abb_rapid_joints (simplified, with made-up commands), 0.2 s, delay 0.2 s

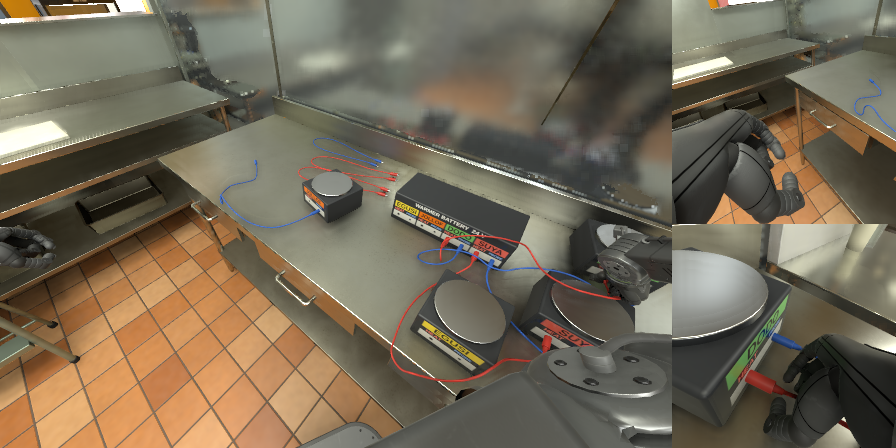R joints 38 106 -89 83 63 -45 155, 200 -768 24, 37 -24 -90, -75 -64 -14, 10, tips 14 24 90, 15 55 91, 6 36 62, -8 34 56, -18 32 49. L joints 117 79 -121 102 86 -37 57, 561 360 209, 20 -50 -84, -94 -34 -2, 8, tips 15 -25 90, 15 -54 91, 5 -36 62, -8 -34 55, -18 -33 50. Torso joints 787. Base. Head -20 45. Camera 128 -29 560, 66 -24 -71, -34 -94 0
T_ROB_R: MoveAbsJ [38.1,105.7,-88.9,82.7,62.8,-44.9,154.7], v10, fine, tool0;
T_ROB_R: g_MoveTo 9.6;
T_ROB_R: Set_thumb [14.2,23.7,90.4];
T_ROB_R: Set_index [14.7,55.5,91.3];
T_ROB_R: Set_middle [5.7,36.5,62.5];
T_ROB_R: Set_ring [-8.1,33.9,55.6];
T_ROB_R: Set_little [-18.0,32.1,49.4];
T_ROB_L: MoveAbsJ [117.2,79.2,-120.6,102.5,85.9,-36.8,56.7], v10, fine, tool0;
T_ROB_L: g_MoveTo 8.3;
T_ROB_L: Set_thumb [14.8,-24.5,90.4];
T_ROB_L: Set_index [14.9,-54.4,91.3];
T_ROB_L: Set_middle [5.5,-36.4,62.3];
T_ROB_L: Set_ring [-8.0,-33.6,55.4];
T_ROB_L: Set_little [-17.6,-33.0,50.2];
Set_torso [786.9];
Set_base [0.0,0.0,0.0];
Set_head [-20.0,44.9];

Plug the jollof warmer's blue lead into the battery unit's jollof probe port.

T_ROB_R: MoveAbsJ [38.7,112.6,-85.4,89.0,64.9,-48.4,151.4], v150, fine, tool0;
T_ROB_R: g_MoveTo 10.2;
T_ROB_R: Set_thumb [14.2,23.8,90.4];
T_ROB_R: Set_index [14.1,55.9,91.3];
T_ROB_R: Set_middle [5.7,36.5,62.6];
T_ROB_R: Set_ring [-8.1,33.9,55.7];
T_ROB_R: Set_little [-17.9,33.0,50.1];
T_ROB_L: g_MoveTo 8.4;
T_ROB_L: Set_thumb [14.9,-24.1,90.8];
T_ROB_L: Set_index [14.7,-54.6,91.3];
T_ROB_L: Set_middle [4.7,-36.5,62.5];
T_ROB_L: Set_little [-17.4,-33.0,50.3];
Set_base [0.0,-0.1,0.0];
Set_head [-19.8,44.9];
